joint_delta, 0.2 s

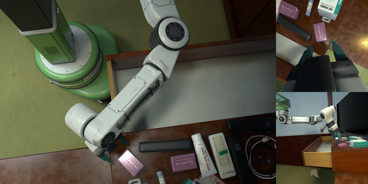R joints 72 82 78 68 -51 -95 -82, 204 -646 1132, 27 -36 -90, -80 -60 0, 68. Torso joints 567. Camera 273 -674 2055, 3 22 -97, 99 -13 0

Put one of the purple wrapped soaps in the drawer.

R501489501464512525520500
